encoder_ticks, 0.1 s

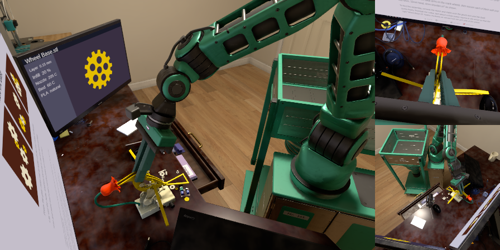R joints 35 17 -46 118 -32 23 163, 526 -583 163, 34 -30 -89, -66 -75 0, 13. Camera 879 -319 651, -76 -25 -61, -31 95 -1
2447,2247,1522,3386,1689,2305,3905,13

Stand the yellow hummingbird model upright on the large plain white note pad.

2445,2242,1523,3374,1690,2319,3912,10
